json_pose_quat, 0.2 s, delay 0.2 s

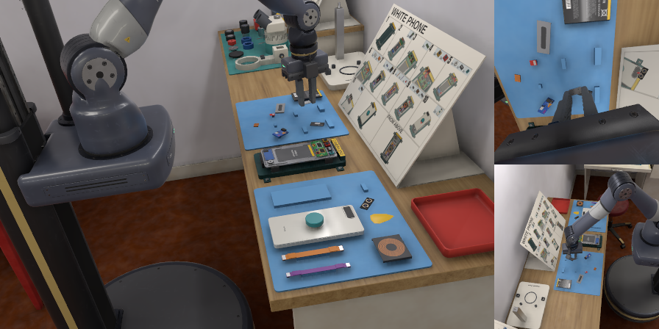R 524 187 70, 1 1 -100, 97 23 1, 21. Base. Camera 316 -914 593, 2 85 -53, 99 -10 -12
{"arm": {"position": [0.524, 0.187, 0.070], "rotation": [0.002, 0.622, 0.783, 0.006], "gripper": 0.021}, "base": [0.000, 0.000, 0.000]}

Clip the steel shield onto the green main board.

{"arm": {"position": [0.517, 0.094, 0.070], "rotation": [-0.001, 0.851, 0.525, 0.006], "gripper": 0.015}}
